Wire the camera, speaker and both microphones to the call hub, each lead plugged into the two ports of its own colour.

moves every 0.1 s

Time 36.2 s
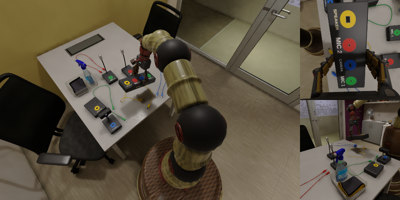C558 R485691415481597484436500577096e522573337 E469558

R530497499510487488500
R526497499510489490500
R521496499508491492500
R516495499506493494500
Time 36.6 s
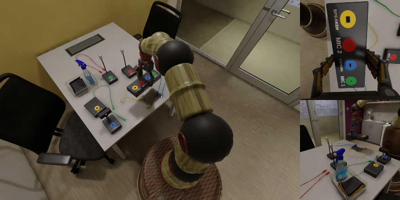C558 R494693415496600495426500567096e522569330 E469558

R511494499504495497500
R506494499502497498500
R503493499501499499500
hold
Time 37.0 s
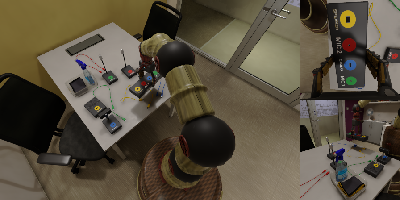C558 R498694415500600500422500563096e522568328 E469558

hold
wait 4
R499492498
Re498507504
hold
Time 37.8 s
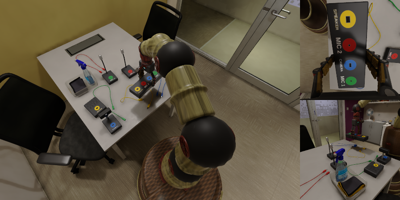C558 R498694415500600500422500563096e522569328 E469558

R500491498499500501500
hold
B501499500
R500492499500500500500 B505496500
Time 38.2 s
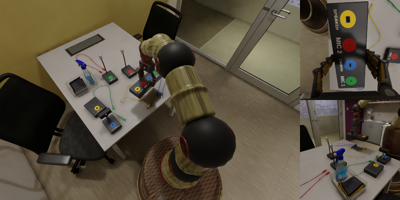C558 R498694415500600499422500563096e522569328 E469558

B510492500
B516488500
B521484500
B526480500
